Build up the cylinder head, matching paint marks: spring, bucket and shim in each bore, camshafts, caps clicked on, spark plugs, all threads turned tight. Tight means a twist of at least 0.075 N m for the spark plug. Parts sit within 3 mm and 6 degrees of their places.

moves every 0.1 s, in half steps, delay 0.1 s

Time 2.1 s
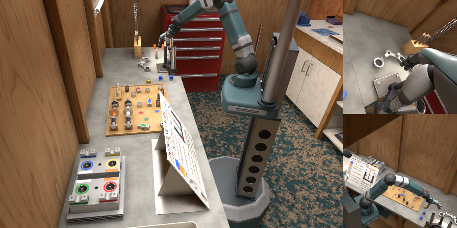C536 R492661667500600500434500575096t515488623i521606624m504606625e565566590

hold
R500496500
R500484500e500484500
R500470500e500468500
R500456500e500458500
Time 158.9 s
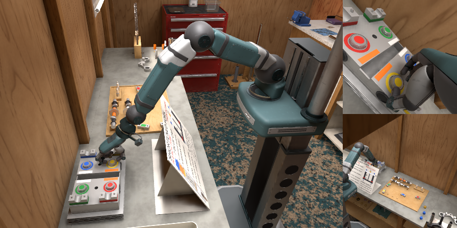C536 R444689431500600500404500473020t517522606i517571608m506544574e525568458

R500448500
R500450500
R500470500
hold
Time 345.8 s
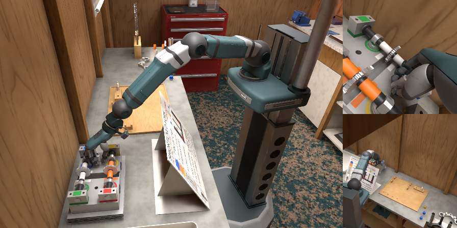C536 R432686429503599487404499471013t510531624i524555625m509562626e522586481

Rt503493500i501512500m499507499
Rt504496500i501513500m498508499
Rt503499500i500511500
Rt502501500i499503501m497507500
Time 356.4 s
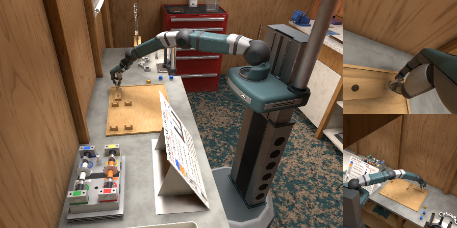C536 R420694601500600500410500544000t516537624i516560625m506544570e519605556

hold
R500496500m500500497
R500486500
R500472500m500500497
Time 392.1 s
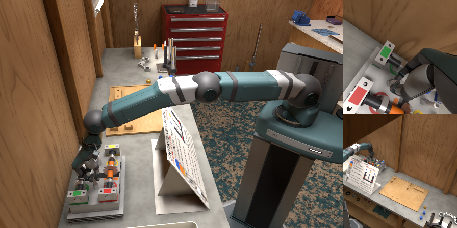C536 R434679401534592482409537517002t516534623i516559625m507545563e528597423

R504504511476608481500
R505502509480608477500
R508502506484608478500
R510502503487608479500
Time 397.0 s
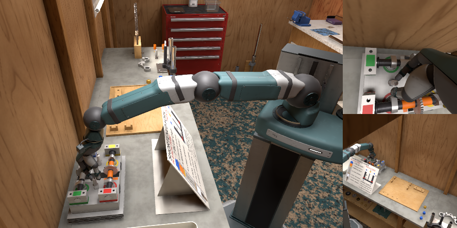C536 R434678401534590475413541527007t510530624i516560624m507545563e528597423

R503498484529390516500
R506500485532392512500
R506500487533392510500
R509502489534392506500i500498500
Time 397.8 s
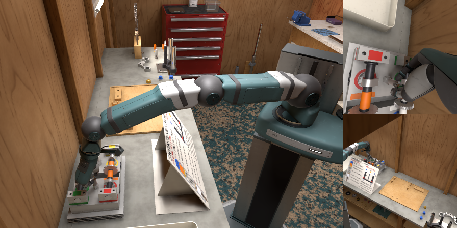C536 R435678400492585553464547419006t510530624i516559624m507545563e530596416

R511502502530390490500
R510502505527390487500
R509504508523390486500
R508506510521388487500
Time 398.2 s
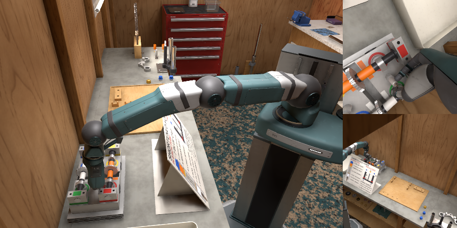C536 R436678400451575544542564436006t510530624i517559624m507545563e530598415

R505508509513412489500t505502500i499505501m499499511
R502504506506458494500t505508498i499500500m499499510
R501504502501490497500t504510498i500497500m500500505
R500502500t503511498m500501498
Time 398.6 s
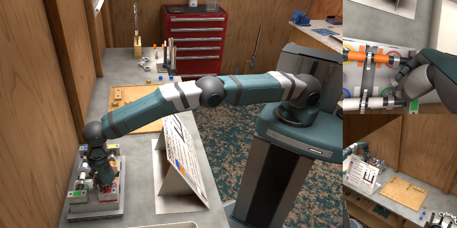C536 R436679400441576527566565461006t513531624i516560624m506543572e530598415

Rt503511498i501494499m500500497
Rt503512497i501493498m500500497
Rt503512496i501492497m500500497
R499502498497526503500t503513496i501492497m500500497
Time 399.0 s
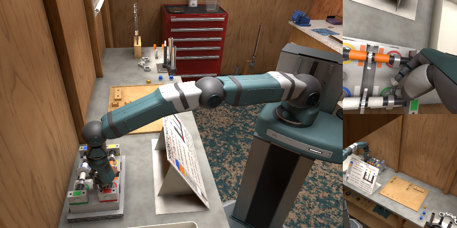C536 R436679400441576527566565462005t513532624i516560625m506544569e530598415

R496502495491570510500t503514496i502491497m500500497
R495502491484600514500t503515495i502490496
R491502492477610514500t504516495i501489496m500501498
R490500495475612513500
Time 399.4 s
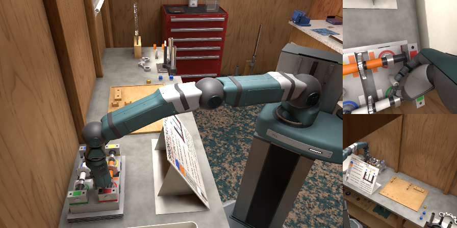C536 R436679400456576548532563429004t510532624i517559624m506544565e530599415

R486500496472612512500t508517495m500501498
R485500501469610508500
R487498504468610506500
R488500508468610505500
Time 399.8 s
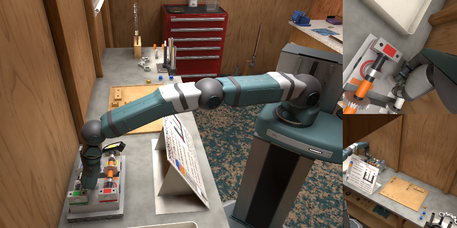C536 R435679400494585552463547420002t509534623i516557623m506545563e529599417

R489500510466610501500
R489500512465610497500t512514496i501492497
R492502515466610493500
R496504514467610490500
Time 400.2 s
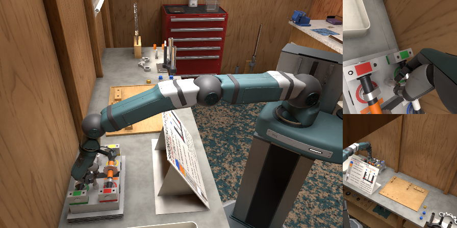C536 R434678400527594520413532463000t507536622i516556623m506545563e529598421

R499506515470610487500t514512496
R503508514471608484500
R504508511475610481500
R506508506476612481500
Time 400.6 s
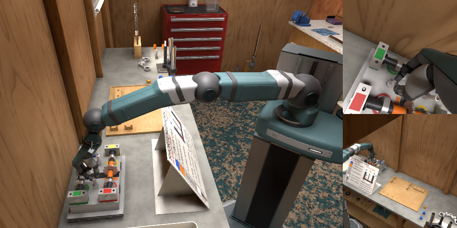C536 R434679402533590473413541529000t509539621i516556623m506545563e528598424

R508508504480612479500t507509498
R508506499484610478500t506503500i500498500
R507506496488612477500t506499502i499502501m500499502
R508506493491612480500m500499504
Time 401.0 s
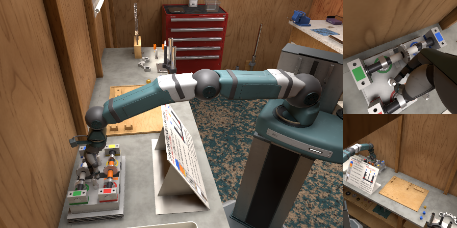C536 R435679403510581442466558574000t508541621i516556623m506545563e528597425

R510504492494612483500m500499504
R508504491497614484500t508498502i500499500m500500503
R506504487500614487500m500500502
R501502491500564494500t507495503i500499500m500500502
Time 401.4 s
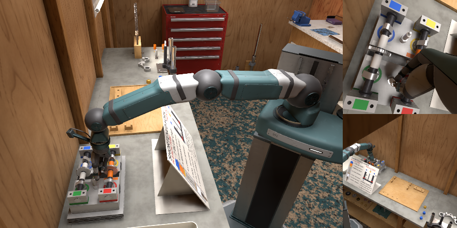C536 R437679402470580447538561570000t508545620i516557624m506544567e529596422

R491498499501472502500t507490504i500502501m500499503
R484496503501408508500t505485504i499506501m500499504
R482498504502386512500t505483504i499506501m500499504
R482498502504384518500t507483504i499505501m500500502
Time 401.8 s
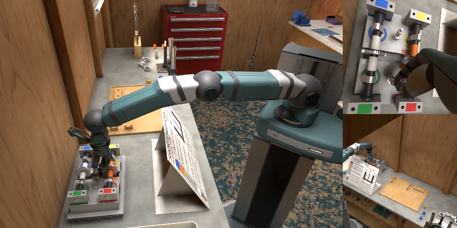C536 R436678402482579441519561577000t509539622i516561625m507543571e528597423

R486500496507384521500t507489502m500500502
R490496495511384521500t503497501i500501500m500501502
R494496494516386522500t500501500
R493498492518388521500t499503500
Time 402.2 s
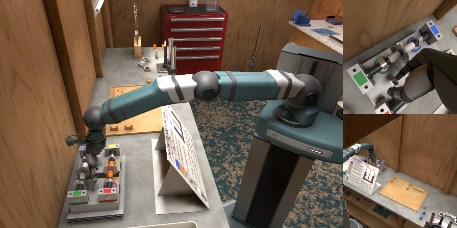C536 R435678402521583448445554564012t516526625i515565625m507543574e528597424

R496498489522388520500
R497498486525388519500
R499496485527388518500
R504500486530388515500
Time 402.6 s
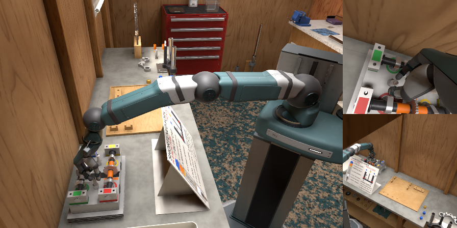C536 R434678401535593489407536507010t516529625i515565625m507543574e528597422

R506508487532390512500
R505508490526414508500t499506500i500495500
R502504493514456504500
Rt500506500
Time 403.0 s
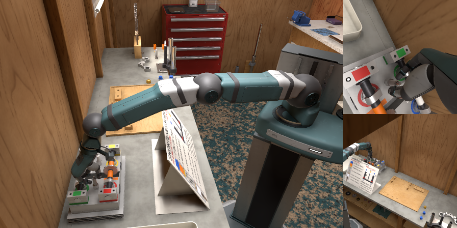C536 R435679400521593529419533451006t515532625i515562625m507543574e529597419

Rt500501499i501495500
Ri500497500
Rt501508498i501494498m500500499
Rt501515496i502489496m500500497
R501500502t502520494i503485494
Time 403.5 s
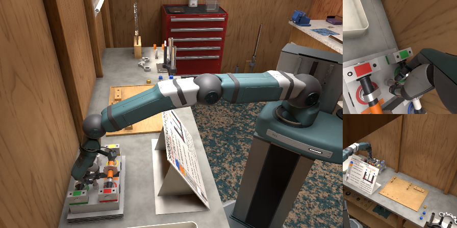C536 R435679400521593529420533450002t515533625i516559625m507544574e529597419

Rm500500497
Ri502484494m500500497
Rm500500497
Rm500500497
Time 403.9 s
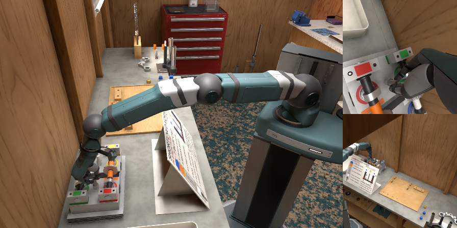C536 R435679400520593529420533450001t516535625i516558625m507544570e529597419

hold
Rm500500497
R501500502497508499500
R497500505488540496500m500500497
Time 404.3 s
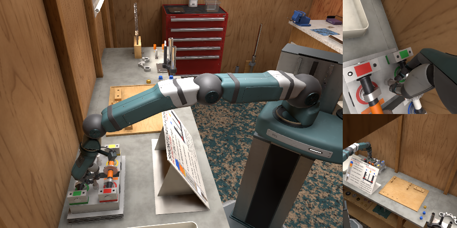C536 R435679400521594528419533452001t515535625i516558625m507544566e529597420

R495500510477576493500
R496500512471594491500m500501497
R498500513473598488500
R499502515474600486500
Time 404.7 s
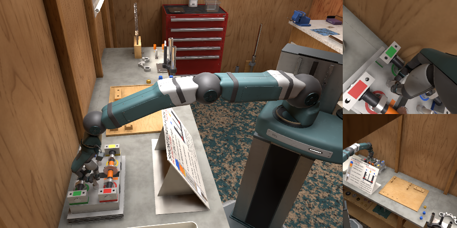C536 R434679400534594492406535502001t511535624i516558625m507545563e528597422

R501502516475600483500t508518494
R505502515477600482500
R507504515481600481500
R511504513484600478500t512518494i502486494
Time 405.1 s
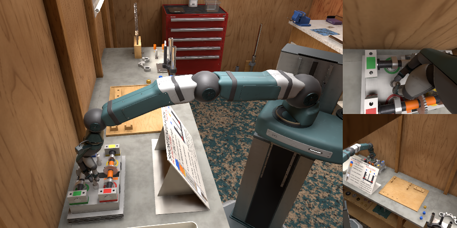C536 R434679401524585453434549557001t507535624i516557625m507545563e528597424

R514504510487594479500t511514496i501490496
R515504508493560485500t505505499i500497499
Rt503500500i499502500
R511500502500504494500t504497500i499505500
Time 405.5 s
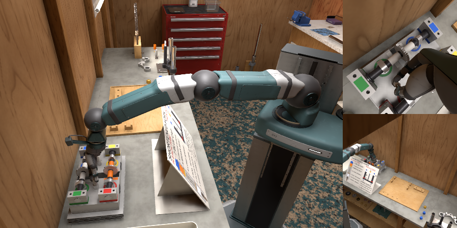C536 R434679401506580441468558575001t503534623i518556625m507545563e528597424

Rt504495500i499507500
Rt507495501i498507501m500499505
Rt507497501i498507501m500498507
Ri499502501m499499509
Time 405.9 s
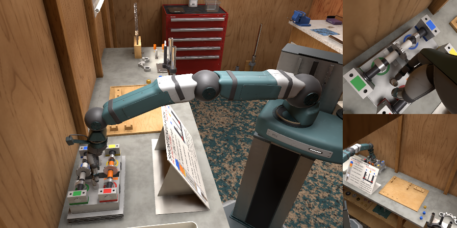C536 R435679402508580441470558575011t512528624i515566626m507543568e528597424

R500500500500494500500t504501500
R497494499504462505500t502501500i500498500m500501504
R494490496508430512500m500500502
R494496494511418515500m500500502
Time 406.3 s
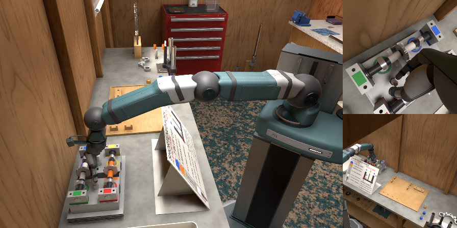C536 R435678402519583447449554566010t514529624i515565626m506544573e528598424

R496504493511424515500t500505500i500494500
R499506496508454510500
R499502498504484505500t501505500i501493500
R500500500t501501500i501497499
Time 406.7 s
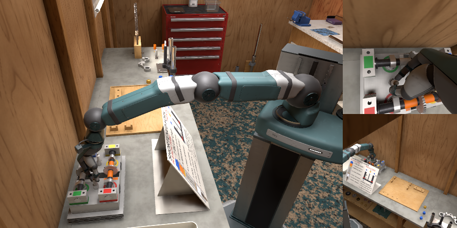C536 R434679402529587461424546546005t515532625i515561626m506543574e528598424

R500500500500500500500t501507498i501491497m500500499
Rt501514495i502485494m500500497
Rt502518494i503482494
Rt502517494i503484494m500500497
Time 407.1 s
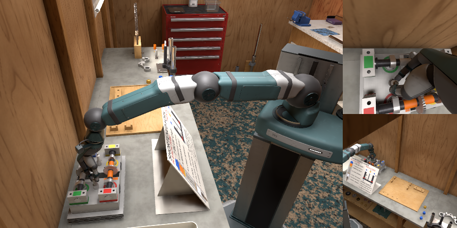C536 R434679402529587461424546546003t515533624i516559625m506544572e528598424

Rt502517494i503483494m500500497
Rm500500497
Ri502484494m500500497
R502500499499506498500
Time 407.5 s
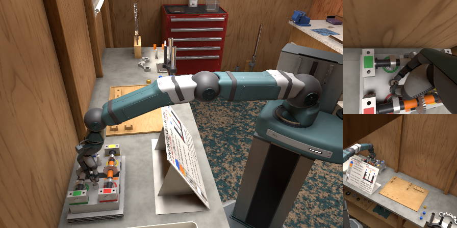C536 R434679402529587461424546546003t514533624i516558626m506544569e528598424

R503500501493538492500m500500497
R506502504489572485500
R508502504487588481500
R510502503489592480500t505517494m500500497
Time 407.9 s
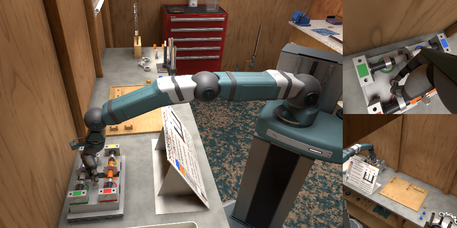C536 R434679402516582445454555569003t511533624i516558625m506544566e528598424

R511502502492594482500
R515500499494594483500t510518494m500501498
R516500497497594484500
R513500494499594485500t513518495i502486495m500501499
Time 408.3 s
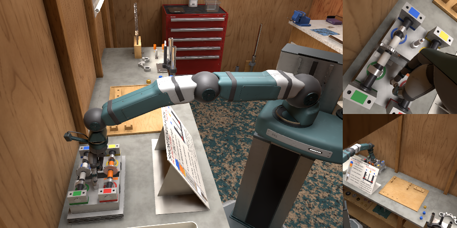C536 R435679402484579441514561578002t507533623i516557625m506545563e528598423

R511500490501592489500
R508498491502578493500t511513497i501490497
R499496496500508500500t504503499i500497499
R490494501500432506500t500497500i500501500m500500501
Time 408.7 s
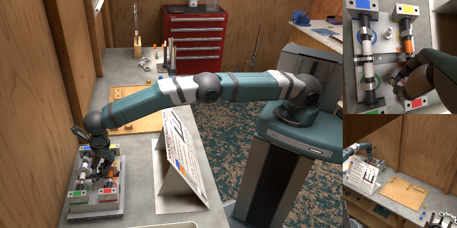C536 R436679402464580452549560564001t508535623i516557625m506545563e528597422

R486494503499394511500t499495500i500503500
R485498501503386514500t499494500i500502499
R487498498505386520500t499496500
R489498498509386520500
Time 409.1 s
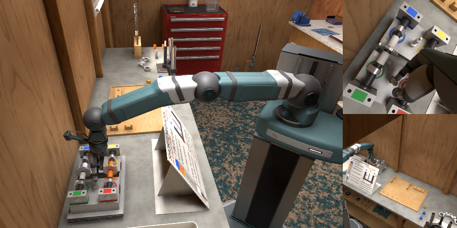C536 R435678402502580439482560578009t507530623i516562625m507545564e528597424

R492498494511388521500
R491498492516390522500
R494496489520390521500
R496496489522390520500
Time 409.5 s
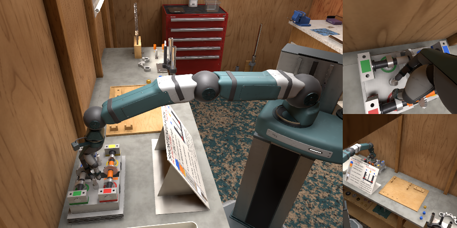C536 R435678401531588464421545542009t507529623i516562625m507545564e528598424

R499498485525390519500
R501498485529390518500t503500500i500501500m500499503
R504500486530392513500t504500501m500499504
R504500488533392510500t505500501i500502500m500499505
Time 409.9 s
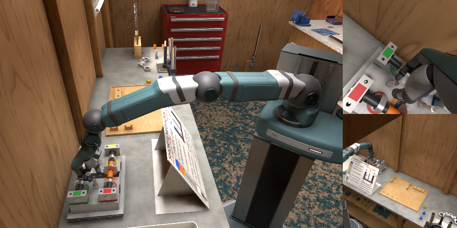C536 R435678400531595510408532477009t509529623i516562625m507544566e529597421

R506502487534390507500t504500501m500499505
R509502489534390506500t504500501i499501501m500500505
R510502492534392501500m500500505
R511502494533392497500t502500500m500500502
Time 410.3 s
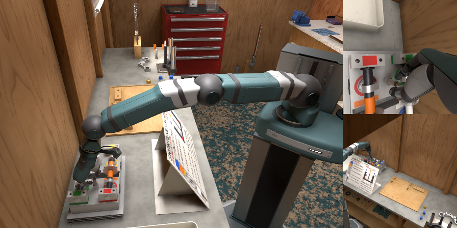C536 R435678400502588548449542425010t514529625i515564626m507543572e529597417

R511504496532390494500m500500502
R511502501529390492500
R511502502528390490500
R510502505525390487500
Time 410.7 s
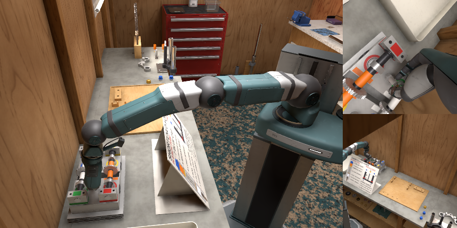C536 R436678400463577552517561423009t515529624i515564626m507543574e530597415

R509504508523390486500
R508508510518396485500t501505500i501493500
R504506507509434490500
Rt501500500i501493499
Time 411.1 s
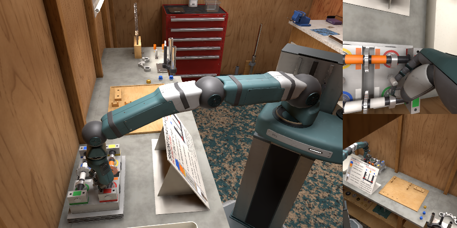C536 R436679400441576528565565460007t515530625i515561626m507543574e530598415

Rt500506498i501493497
R498504501500500500500t500513496i502488495m500500497
Rt501519494i503484494
Rm500500497
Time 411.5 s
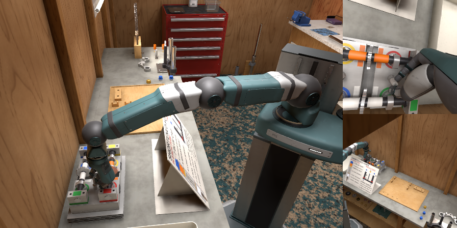C536 R436679400441576526566565462005t516531624i516558625m507543572e530598415

Rm500500497
Rm500500497
Rm500500497
hold
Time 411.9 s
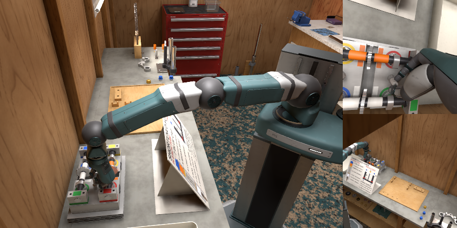C536 R436679400441576527566565462005t516531624i516558625m507543568e530598415

R500502500498508501500m500500497
R497502497494546506500
R494502494487588513500t500515496i502488496m500500497
R491502492480608515500t501516495i502487495m500501498
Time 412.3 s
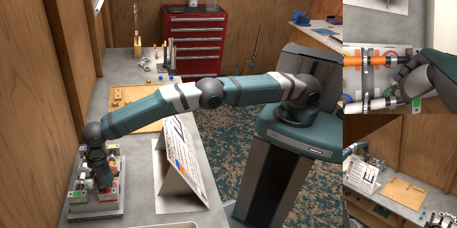C536 R436679400453576545540564434005t513531624i517558625m507544565e530599415

R490500495477612514500t503517495i501486495m500501498
R487498498475610513500t505517495i501487495
R485498501472610510500t506518494m500501499
R484498503469610508500t509518494
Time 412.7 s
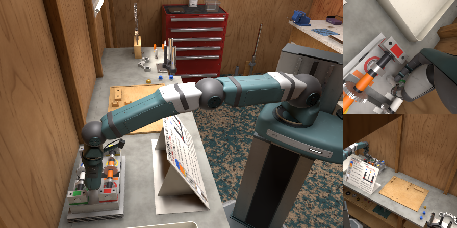C536 R436679399485582555480552417003t509532623i517556625m507545563e529599416

R485498507468610506500
R487498511467608503500t512516496
R487498513466610499500
R492500515466610494500t514515496
